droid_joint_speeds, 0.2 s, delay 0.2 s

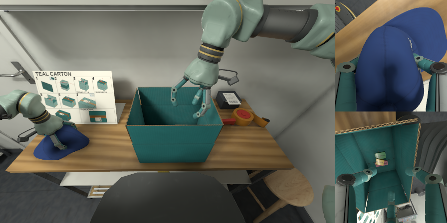R joints 117 32 -94 107 -86 100 82, 404 -70 1095, -14 22 -97, -77 59 24, 72, tips 0 -44 146, 38 22 146, -38 22 146. L joints 104 73 -122 92 -111 85 82, 436 514 845, 0 0 -100, 0 100 0, 88, tips 0 54 146, 44 -25 147, -43 -26 147. Torso joints 327. Base. Head 0 45. Camera 107 2 1365, 71 0 -71, 0 -100 0

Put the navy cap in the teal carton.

[-0.03, 0.42, 0.06, -0.03, 0.22, 0.03, 0.58, 0.46, 0.000, -0.008, 0.000, 0.006, 0.003, 0.000, 0.000, 0.000, 0.000, 0.00, 0.00, 0.00, -0.01, 0.00, 0.00, 0.00, 0.64, 0.000, -0.050, -0.005, -0.058, 0.032, -0.013, 0.058, 0.033, -0.013, 0.000, 0.000, 0.000, 0.00, 0.00, 0.00]
